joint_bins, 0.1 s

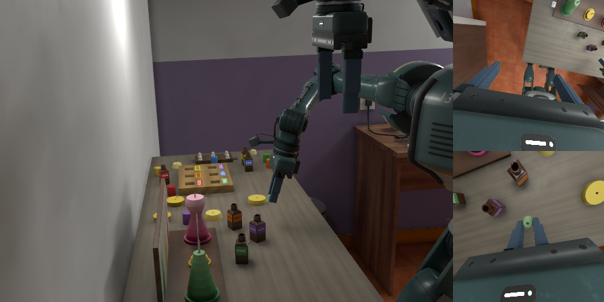R joints 101 68 -114 127 70 -70 -113, 403 -273 89, 26 -2 -97, -6 -100 1, 20. L joints 144 42 -108 91 -51 108 -131, 394 222 435, 0 0 -100, 0 -100 0, 110. Torso joints 369. Base. Camera 612 898 554, -7 -96 -27, -100 9 -4

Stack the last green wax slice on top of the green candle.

127 112 133 120 133 127 132 41 128 128 128 128 128 128 128 255 128 128 128 128
